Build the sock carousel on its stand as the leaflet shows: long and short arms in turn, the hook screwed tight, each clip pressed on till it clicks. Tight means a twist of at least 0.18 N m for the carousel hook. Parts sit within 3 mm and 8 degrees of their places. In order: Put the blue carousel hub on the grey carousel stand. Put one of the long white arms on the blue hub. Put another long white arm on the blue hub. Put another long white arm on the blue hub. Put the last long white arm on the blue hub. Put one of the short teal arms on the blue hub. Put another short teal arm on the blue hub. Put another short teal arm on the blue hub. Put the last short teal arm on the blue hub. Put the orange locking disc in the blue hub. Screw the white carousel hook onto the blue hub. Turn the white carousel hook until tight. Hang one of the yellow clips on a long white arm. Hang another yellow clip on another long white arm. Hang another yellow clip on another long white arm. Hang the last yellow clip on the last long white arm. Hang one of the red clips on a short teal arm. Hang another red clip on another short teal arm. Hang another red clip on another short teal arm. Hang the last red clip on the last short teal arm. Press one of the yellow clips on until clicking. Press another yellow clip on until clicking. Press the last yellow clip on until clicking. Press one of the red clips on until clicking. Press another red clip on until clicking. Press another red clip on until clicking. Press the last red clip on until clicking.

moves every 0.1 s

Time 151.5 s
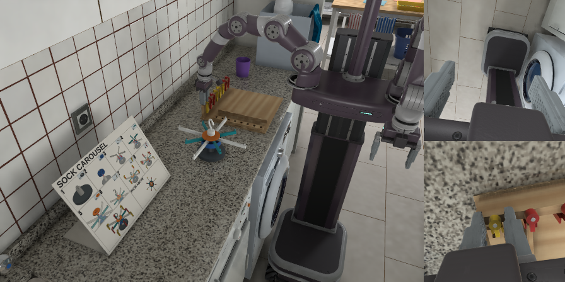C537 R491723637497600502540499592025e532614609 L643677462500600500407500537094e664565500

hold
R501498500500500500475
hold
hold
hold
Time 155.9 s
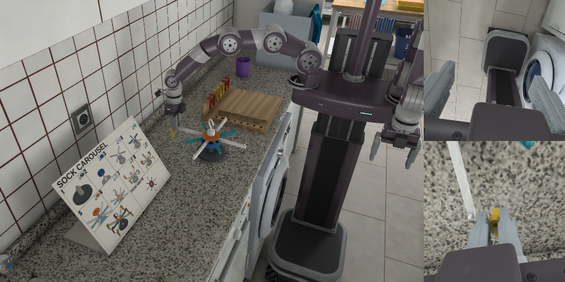C537 R461714568500600499460500408014e518617569 L643677462500600500407500537094e664565500

R512500523500505500500
R508500516
R504501507
R502502502
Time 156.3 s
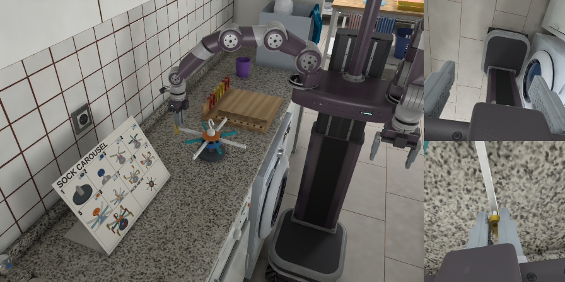C537 R465715575500600499456499410014e519615572 L643677462500600500407500537094e664565500

R501504500
R501505500
R502505500
R502504500500500501500
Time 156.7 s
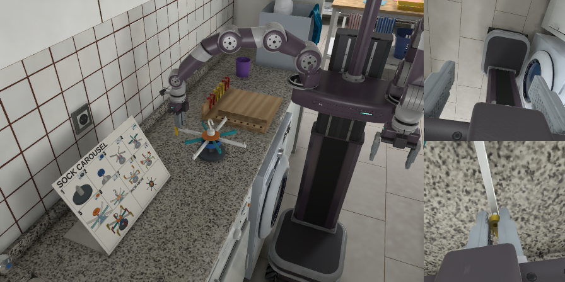C537 R464717575500600500456500410014e519617572 L643677462500600500407500537094e664565500

R502503500
R503501500
hold
hold
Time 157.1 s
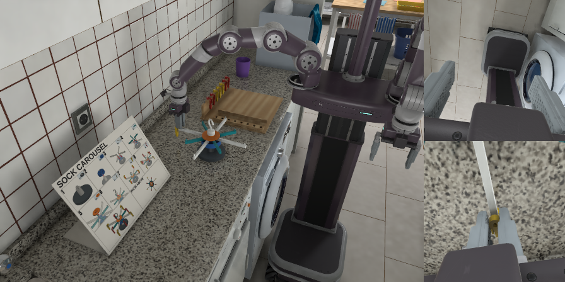C537 R465718575500600500456500410014e519617572 L643677462500600500407500537094e664565500

hold
R502498501500500500511
hold
hold
R501499500
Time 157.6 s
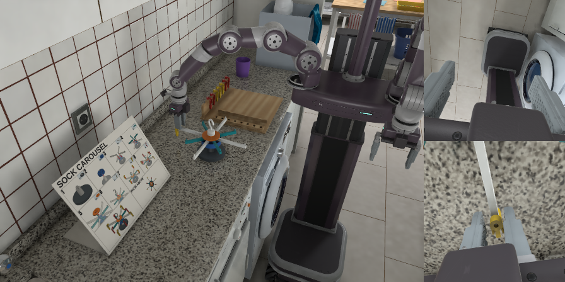C537 R465718575500600500456500410025e519617572 L643677462500600500407500537094e664565500

R501492500
R501480501
R505475509500508500500
R511478522500521500500
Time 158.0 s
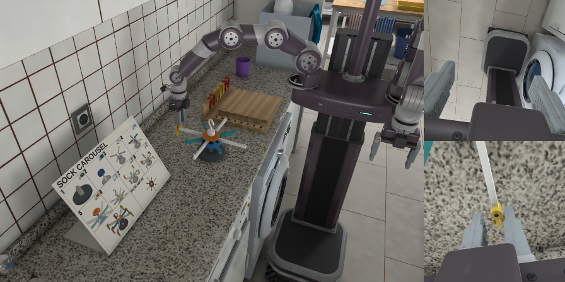C537 R466712576500600500452500412025e520611573 L643677462500600500407500537094e664565500

R516485536500534499500
R520493547499544499500
R522498552499549499500
R523499553500550499500
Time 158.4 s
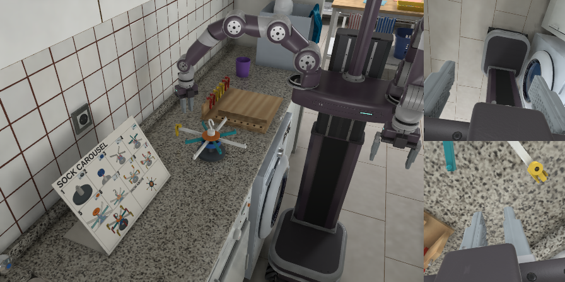C537 R473708595500600499410499457025e525605584 L643677462500600500407500537094e664565500

R523499552500550499500
R523499552500550499500
R523499552500550499500
R523500552500551500500
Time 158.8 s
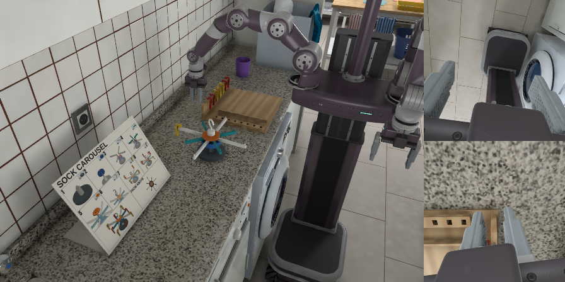C537 R483708618499600498405500532025e530603598 L643677462500600500407500537094e664565500

R522500553500551500500
R522500553500550500500
R523500553500550500500
R522499553500550500500
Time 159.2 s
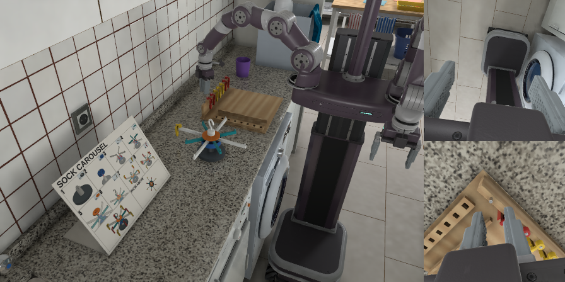C537 R493708641497600498455500589025e537605611 L643677462500600500407500537094e664565500

R522499551500550500500
R521500550501548500500
R518505543501541500500
R514514532501530500500
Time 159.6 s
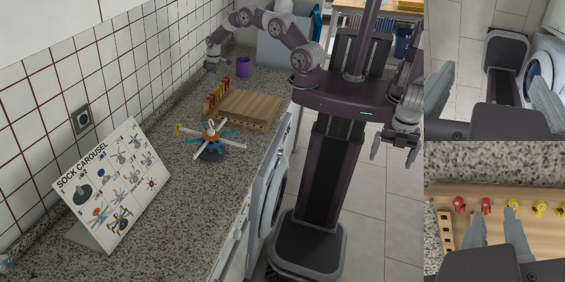C537 R502709662497600500523500597025e542610622 L643677463500600500407500537094e664565500

R509518519501518500500
R503516507501508501500
R501510501
hold
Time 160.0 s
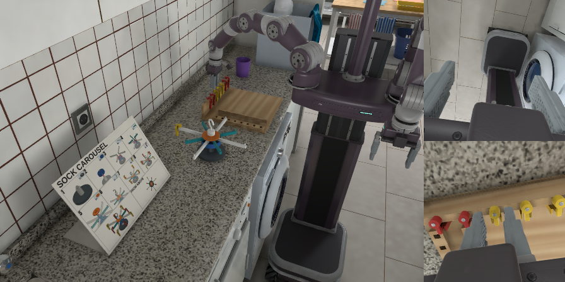C537 R504716667496600501540500592025e543617625 L643677463500600500407500537094e664565500

hold
hold
hold
R500499499
R500500498
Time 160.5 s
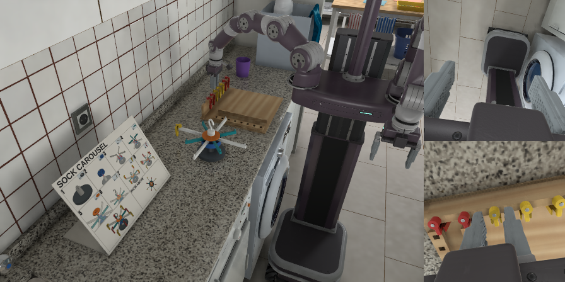C537 R504716667496600502539500592025e543617625 L643677463500600500407500537094e664565500

R500500498
hold
hold
R502503499500500499500
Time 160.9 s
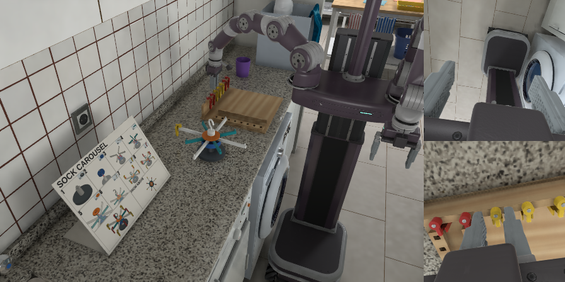C537 R504716667496600502539500592025e543617625 L643677462500600500407500537094e664565500

R502507500
R502510500500501499500
R501510500
R501508499
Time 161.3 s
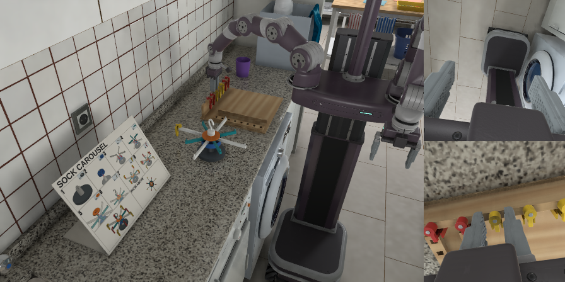C537 R504721667498600502540499592025e542621626 L643677463500600500407500537094e664565500

R501504499
hold
R501500499
hold
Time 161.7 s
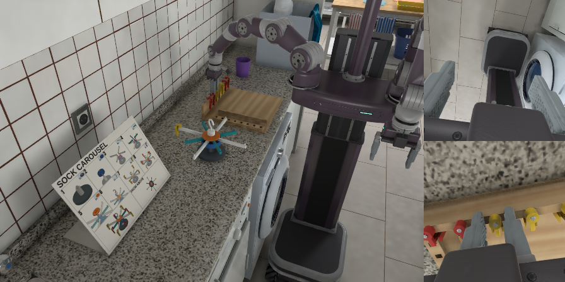C537 R504722667498600502540499592025e542622626 L643677462500600500407500537094e664565500

hold
R501499499500500500475
hold
hold
hold
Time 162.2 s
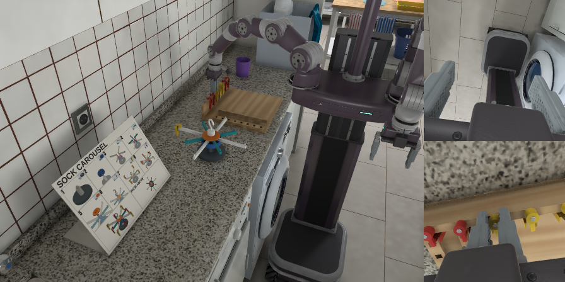C537 R504722667498600502540499592014e542622626 L643677463500600500407500537094e664565500

R501497499
R501488499
R501477499
R499466495500501501500
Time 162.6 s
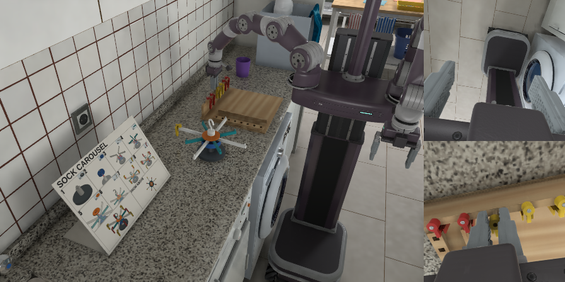C537 R504716667497600502540499592014e542618625 L643677463500600500407500537094e664565500

R495460488500504500500
R488460473499509499500
R481465457499513499500
R478475446499516499500
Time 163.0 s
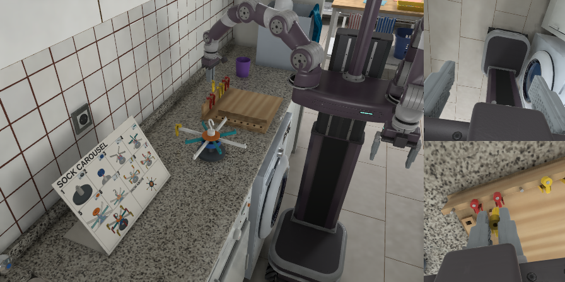C537 R497700653498600503554499584014e541603617 L643677463500600500407500537094e664565500

R478485441499518500500
R479492438499519500500
R481496437498520500500
R484499437498520500500
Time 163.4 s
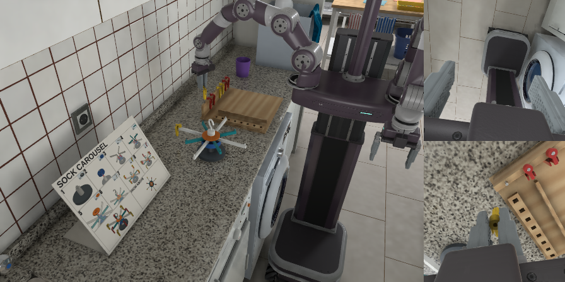C537 R488697626499600502576499565014e536596602 L643677462500600500407500537094e664565500

R486499436498520500500
R488499435499520500500
R490499435499520500500
R493499435498520500500
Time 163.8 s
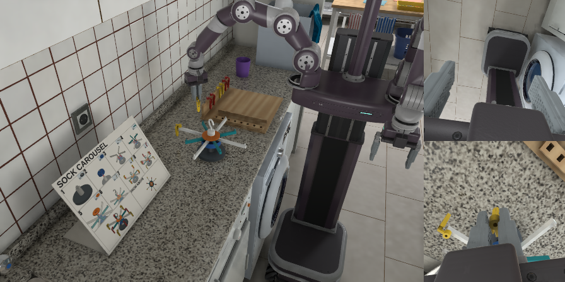C537 R482697598500600502592499539014e532593586 L643677462500600500407500537094e664565500

R496498435498520500500
R499499434498520500500
R501499434498521500500
R503499435499521500500
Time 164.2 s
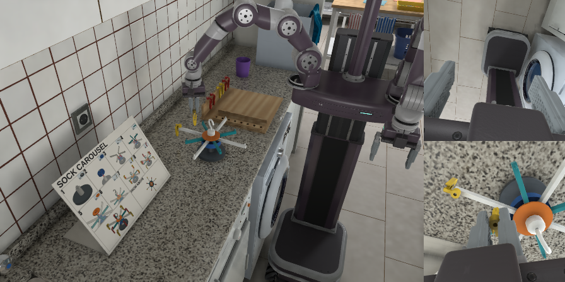C537 R481697570500600501600500509014e531592571 L643677462500600500407500537094e664565500

R506499435499520500500
R508499435498519500500
R510498435498519500500
R513498436498520500500
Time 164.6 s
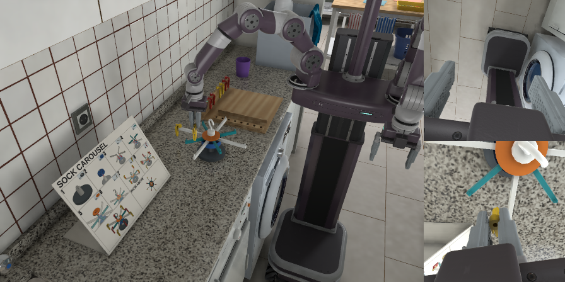C537 R484697541500600500598500479014e533592555 L643677462500600500407500537094e664565500

R515501438499519500500
R514511447499516500500
R512521458498513501500
R508529476498507501500
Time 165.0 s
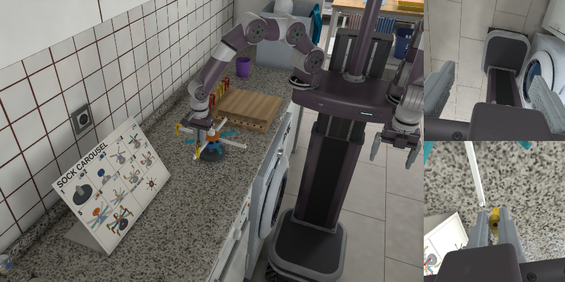C537 R489704520500600500591500458014e534596542 L643677462500600500407500537094e664565501

R504532493499502500500
R501525500
R501515501
hold
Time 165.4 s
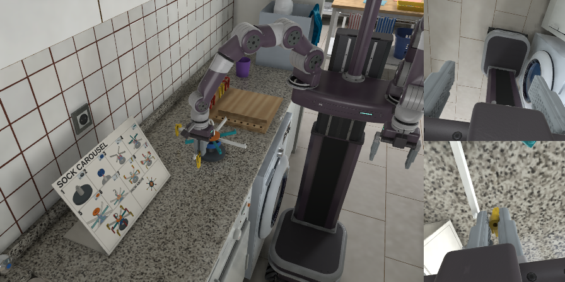C537 R489714519500600499591499458014e531604539 L643677462500600500407500538094e664565501

R502500500
hold
hold
hold
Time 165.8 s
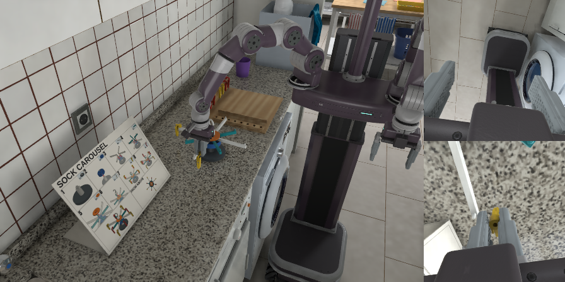C537 R489713519500600499591500458014e531604539 L643677462500600500407500537094e664565501

hold
R502499501
R502499502
hold
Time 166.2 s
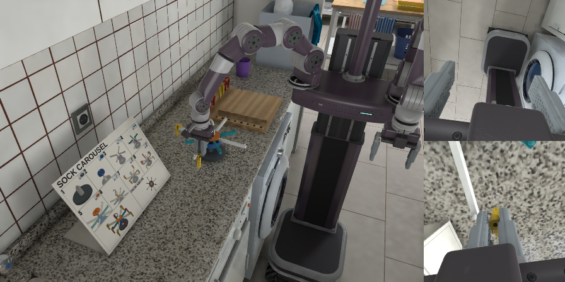C537 R490714519500600499591500458014e531604540 L643677462500600500407500537094e664565501

hold
hold
R495499502500501500500
R485500506501501500500
R483501507501501500500
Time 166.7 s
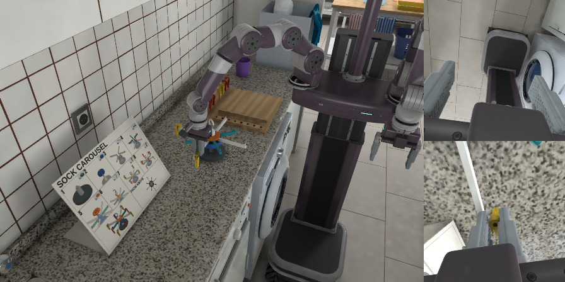C537 R486714521500600500590500457014e530606540 L643677462500600500407500537094e664565501

R489501505
R496501503
R501502501
R502504501
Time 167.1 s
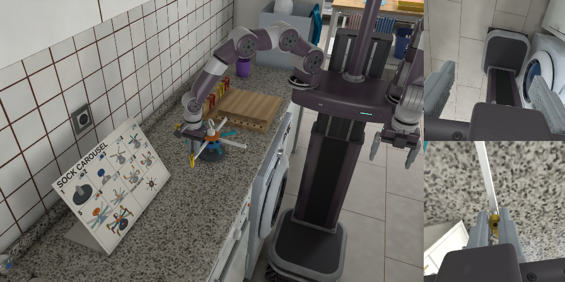C537 R483715522500600500590500456014e528608541 L643677462500600500407500537094e664565501

R502505501
R501505501
R501504500
R501503501
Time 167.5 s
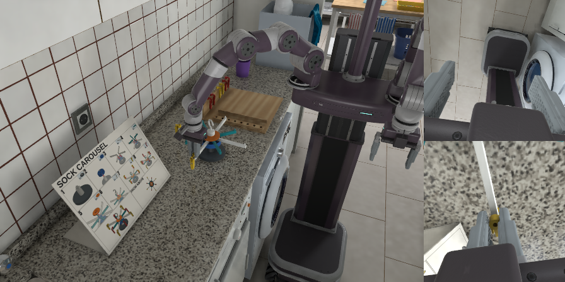C537 R483718522500600500590500456014e528610541 L643677462500600500407500537094e664565501

R502500502
hold
hold
hold
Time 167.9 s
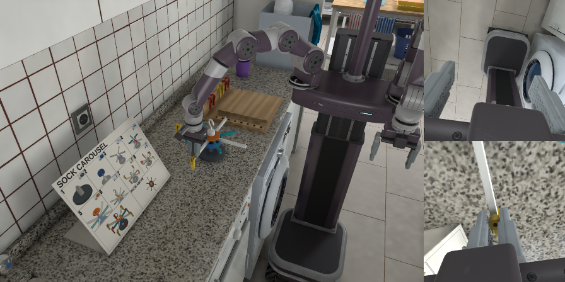C537 R483718522500600500590500456014e528610541 L643677462500600500407500537094e664565501

hold
R501499501500500500511
hold
hold
R502499500
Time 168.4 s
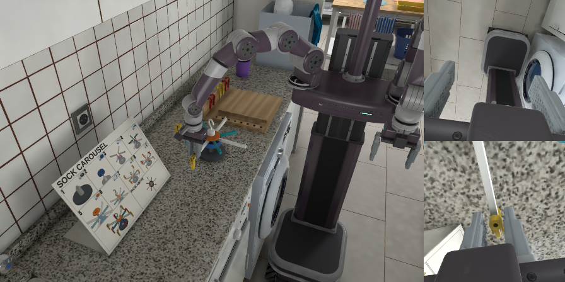C537 R483718522500600500590500456025e527611541 L643677462500600500407500537094e664565501

R502492500
R501480500
R499475510500497500500
R496478526500490500500
